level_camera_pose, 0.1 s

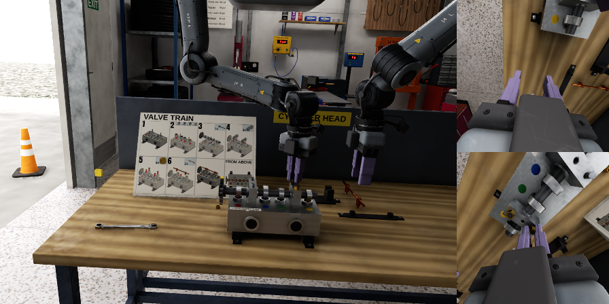R 204 340 929, 0 100 0, -75 0 66, 12. L 351 294 827, 0 100 0, 5 0 100, 46. Base. Camera 495, 1 28 96, 100 -4 0
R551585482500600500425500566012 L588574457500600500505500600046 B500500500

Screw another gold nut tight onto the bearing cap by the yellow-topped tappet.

R551585482500600500424500565027
